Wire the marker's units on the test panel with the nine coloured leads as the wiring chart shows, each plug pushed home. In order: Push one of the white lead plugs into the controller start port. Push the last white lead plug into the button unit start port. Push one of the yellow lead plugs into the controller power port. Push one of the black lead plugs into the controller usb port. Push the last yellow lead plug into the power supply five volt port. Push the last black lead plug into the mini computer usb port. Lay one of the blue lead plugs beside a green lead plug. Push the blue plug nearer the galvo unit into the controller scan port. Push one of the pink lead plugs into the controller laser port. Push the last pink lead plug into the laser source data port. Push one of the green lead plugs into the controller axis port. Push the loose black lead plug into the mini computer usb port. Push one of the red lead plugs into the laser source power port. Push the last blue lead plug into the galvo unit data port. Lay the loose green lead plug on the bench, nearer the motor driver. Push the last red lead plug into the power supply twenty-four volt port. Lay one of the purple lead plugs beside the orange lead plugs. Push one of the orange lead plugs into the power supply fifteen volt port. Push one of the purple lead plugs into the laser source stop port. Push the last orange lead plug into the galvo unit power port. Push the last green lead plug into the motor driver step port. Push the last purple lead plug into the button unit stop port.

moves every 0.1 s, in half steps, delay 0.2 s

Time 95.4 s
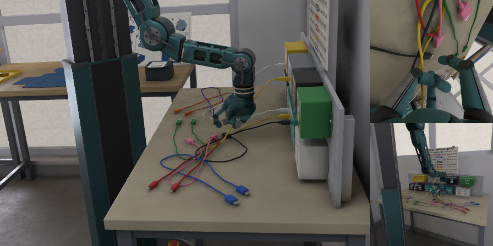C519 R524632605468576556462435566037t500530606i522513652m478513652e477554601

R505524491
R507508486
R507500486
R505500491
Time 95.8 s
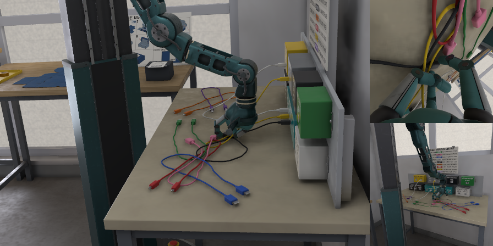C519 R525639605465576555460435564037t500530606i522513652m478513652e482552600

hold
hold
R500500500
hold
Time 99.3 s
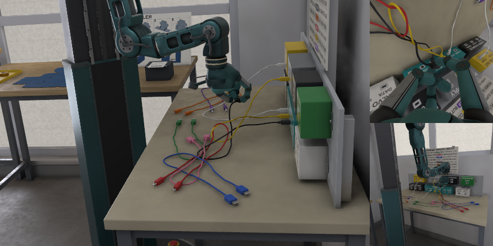C519 R534605588549577541558436550024t500529606i516509651m490506648e458559604

R526486469500564500500
R532486469500562500500
R544488466502564499500
R555492466502560499500
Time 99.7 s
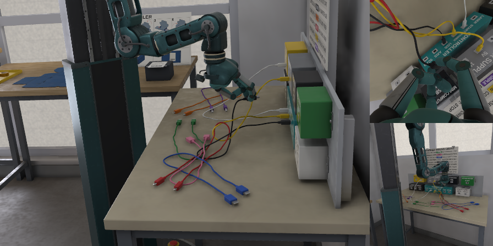C519 R539602581562577515574436519024t500529606i517510651m490506648e459559604

R560498472500542500500
R559502481500522500500
R544502490
R524502496
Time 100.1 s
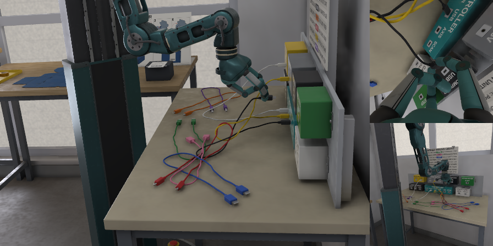C519 R551601574564577492576436491024t500529606i517510651m490506648e469556601

R510500498
hold
hold
hold
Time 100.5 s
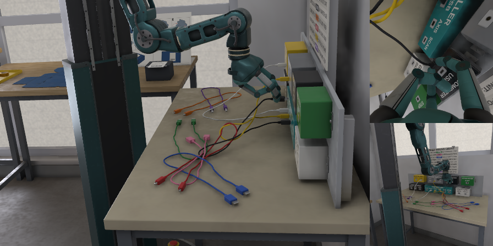C519 R556602573564577491576436489024t500529606i517510651m490506648e472556600

hold
R501500497
R501498493500496500500
R501496491501494502500
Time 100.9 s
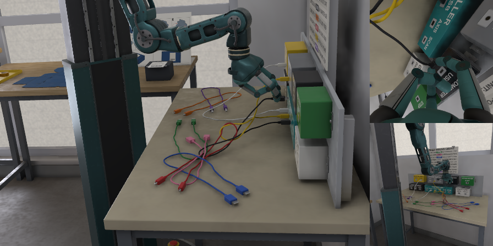C519 R556602573564577491576436489024t500529606i517510651m490506648e472555600

R501496491499492503500
R502496490499492503500
R503496488501492502500
R503496488501492502500
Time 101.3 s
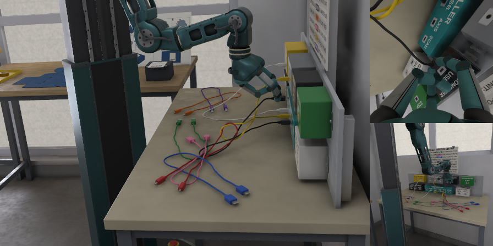C519 R556601571563577494577436493024t500529606i517510651m490506648e473555599

R502496488501492502500
R502496490498492501500
R502496490498494501500
R505496491501494502500
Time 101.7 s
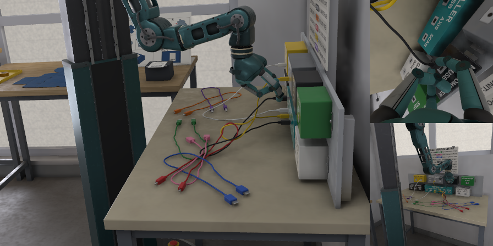C519 R557600569563578498578437497024t500529606i517510651m490506648e475554597

R508498492
R508500494500500500500
R508500494
R509498496
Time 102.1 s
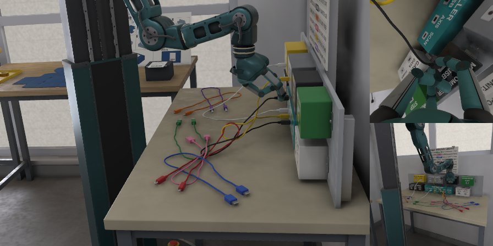C519 R558600567562578500578438500024t500529606i517510651m490506648e477553595

R508498499
R511500500
R513500499
hold
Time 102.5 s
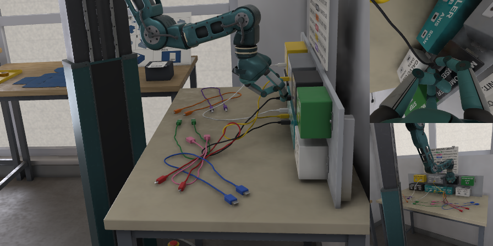C519 R559600567562578499578438500024t500529606i517510651m490506648e478552595

R510500498
hold
hold
R502502499500500500500
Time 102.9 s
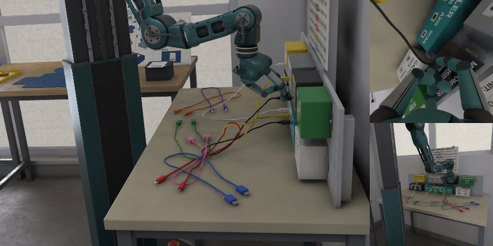C519 R559600567562579499579438500024t500529606i517510651m491505648e479552595

R502500499
hold
hold
hold
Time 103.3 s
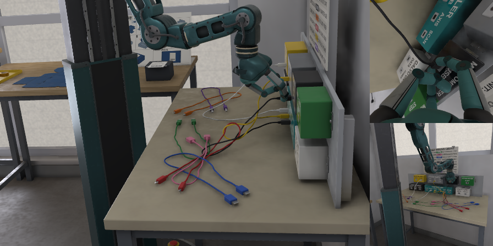C519 R559600567562579500579438500024t500529606i517510651m490506648e478552595

hold
hold
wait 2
R515500500
R525500498499498498500
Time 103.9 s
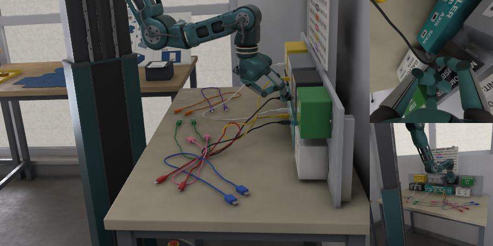C519 R559600567562579500579438500024t500529606i517510651m490506648e478552595

R531498496
R526500495
R520500496
R513500499
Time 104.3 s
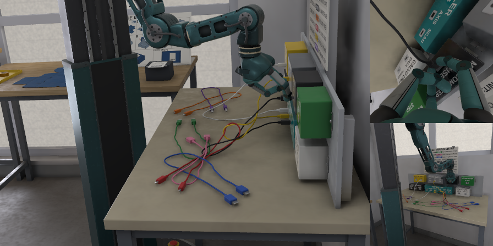C519 R562600566562578500578438500024t500529606i518510651m491505648e481551594

R507500501
R503500501
hold
hold
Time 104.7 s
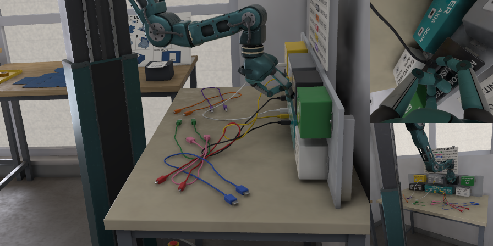C519 R563600566562578500578438500024t500529606i518510651m491505648e482551594

R503500501500500500500
hold
hold
R498500501
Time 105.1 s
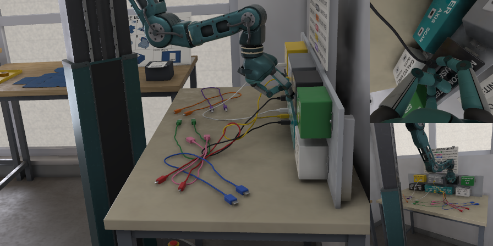C519 R563600566562578500578438500024t500529606i518510651m491505648e481551594

R493500503
R484502504
R476502506
R477500503
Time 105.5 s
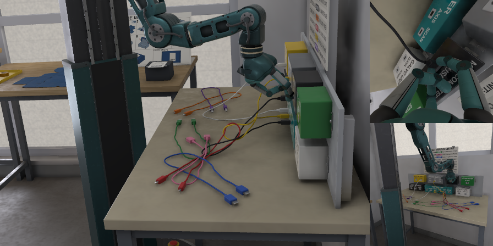C519 R562600567562578500578438500024t500529606i518510651m491505648e481551594

R484498503
R492500501
R497502499
hold
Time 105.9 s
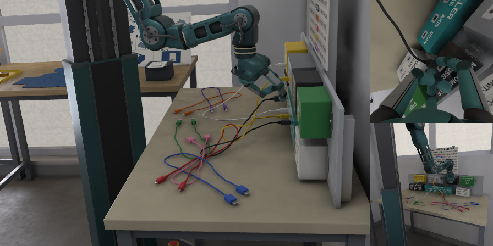C519 R558600567562578500578438501024t500529606i518510651m491505648e477553595

R498500501
hold
hold
hold
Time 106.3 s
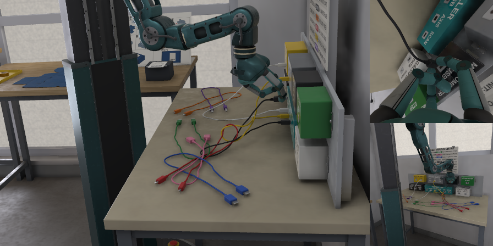C519 R558600567562578500578438500024t500529606i518510651m491505648e477553595

hold
hold
R483506501500502500500
R464516502500506500500
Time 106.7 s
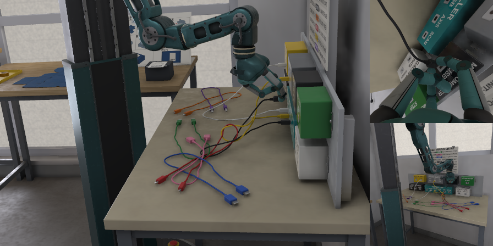C519 R558600567562578500578438500024t500529606i518510651m491505648e477553595

R442528501501520497500
R429536497500534496500
R425544493500546496500
R432550488499554498500
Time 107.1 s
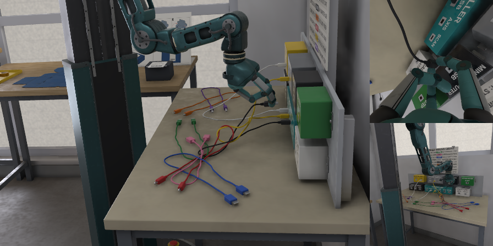C519 R547605567563577491577437490024t500529606i518510651m491505648e466557600

R449554483499558498500
R465558480500560500500
R476560475500562500500
R484562472500562500500
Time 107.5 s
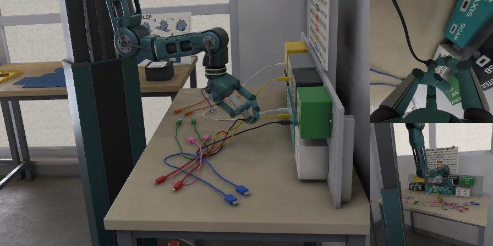C519 R536616563555576467565436460024t500529606i518510651m491505648e457559605

R487568471500558500500
R491574473500550500500
R496564480500530500500
R502548488500512500500
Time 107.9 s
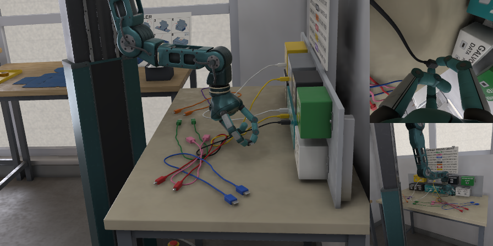C519 R532631556537576447543435437024t500529606i518510651m491505648e461558603

R502530495
R501516497
hold
hold
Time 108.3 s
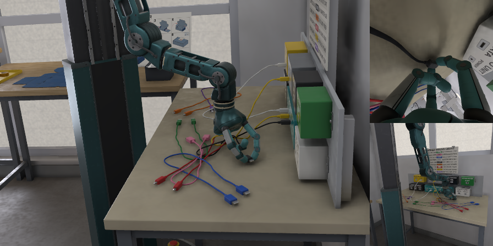C519 R533639554533576445540435435024t500529606i518510651m491505648e465557601

hold
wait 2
Ri508505500m491505499
Ri510506499
Ri510506498m491505498
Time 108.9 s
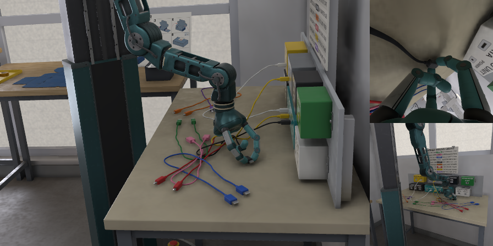C519 R533639554534576445540435435024t500529606i518510651m491505648e465557601

Ri505503500m490506499
Rt500500499i498499502m492504503
Ri496497503m497502505
Rm501499504
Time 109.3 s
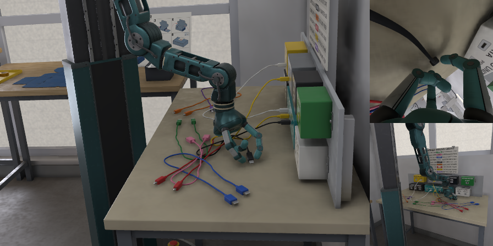C519 R533639554534576445540435435040t500529606i527516650m480512646e465557601

Ri497498500m501499503
Rt500500501i498499500
hold
hold
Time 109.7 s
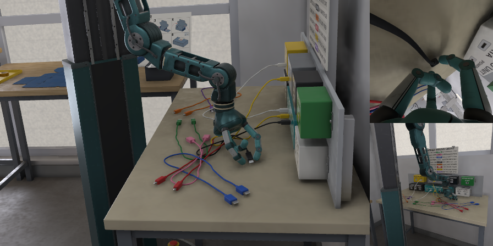C519 R533639554534576445540435435038t500529605i523513652m478513651e465557601

hold
R502500504500510500500
R504500509500520500500
R508498514500530500500
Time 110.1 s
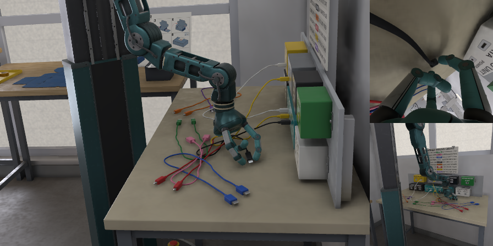C519 R533639554533576445540435435038t500530606i522513653m478513652e466557601

R510498518502540499500
R510498519502544499500
R510498519500544500500
R507498517501538502500
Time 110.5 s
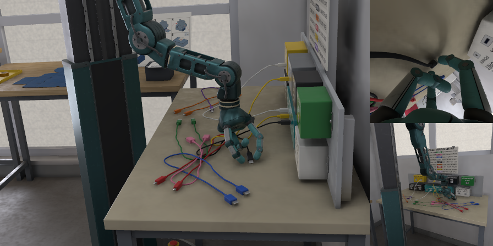C519 R533638557522576439526436428037t500529606i522513652m478513652e469556601

R505498513502528499500m500500501
R503498507502518499500
R502500504500510500500
hold
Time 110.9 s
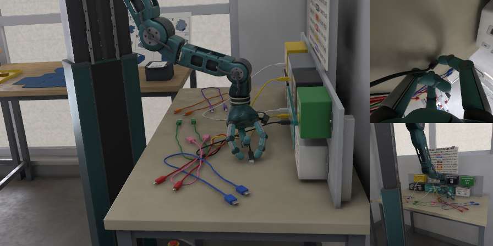C519 R535638560503577436504436423037t500530606i522513652m478513652e476554601

hold
hold
hold
hold
